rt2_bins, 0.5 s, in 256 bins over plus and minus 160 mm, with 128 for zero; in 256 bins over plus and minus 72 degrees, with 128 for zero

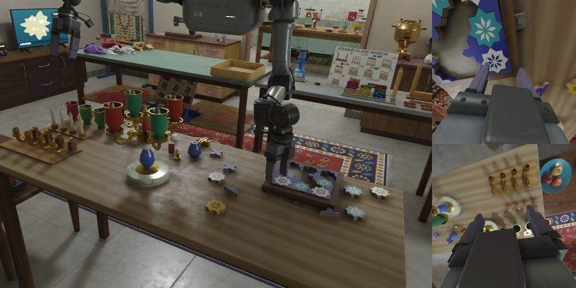R 404 -472 357, 31 -3 -95, -19 -98 -3, 94. L 419 360 55, 1 1 -100, 87 -49 0, 62. Base. Camera 1406 461 605, -86 -28 -42, -33 94 6

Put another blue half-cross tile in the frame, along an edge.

0 128 128 128 128 128 128 0 178 54 127 127 129 129 148 128 128 128
